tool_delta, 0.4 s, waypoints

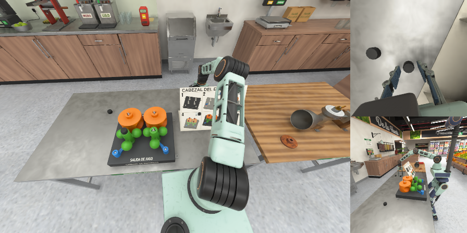R 187 695 693, 0 100 0, 60 0 -80, 56. Base. Camera 671, 0 80 61, 100 0 0

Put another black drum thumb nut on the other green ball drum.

R500500500500500500448
